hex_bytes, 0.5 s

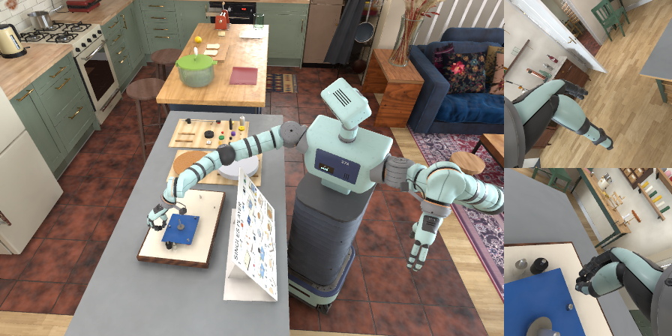R -357 995 737, 0 100 0, -93 0 -37, 11, tips 13 26 105, 20 49 106, 6 50 105. L 425 698 445, 0 100 0, 37 0 93, 81, tips 13 10 103, 18 -89 104, 3 -90 105. Base. Camera 1089, 1 68 74, 100 -1 0

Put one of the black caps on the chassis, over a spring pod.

76069C7F88007F597FFFF7FE8127F08008008008008008008068077FC800800800000800800800800800800800800800800800800
